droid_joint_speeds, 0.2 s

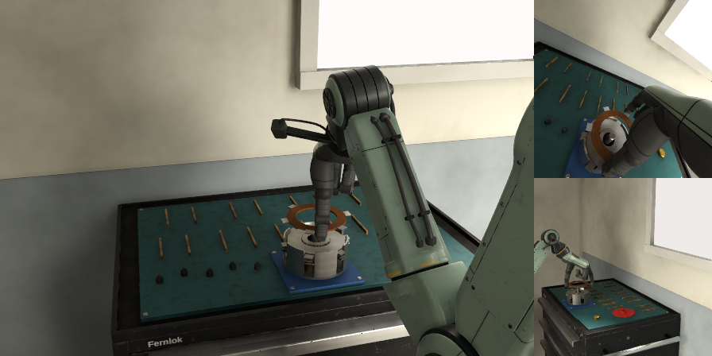R joints -3 7 132 -15 -104 24, 548 -8 105, 5 6 -100, 89 -47 1, 72, tips 19 -7 149, 19 116 150, 8 54 77, -13 51 68. Torso joints 747. Base. Camera -142 362 476, 87 -34 -37, -37 -93 0

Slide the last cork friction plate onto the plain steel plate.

[-0.01, -0.02, 0.01, 0.00, 0.02, 0.01, 0.50, 0.000, 0.000, 0.000, 0.000, 0.000, 0.000, 0.000, 0.000, 0.000, 0.000, 0.000, 0.000, 0.000, 0.000, 0.000, 0.00]
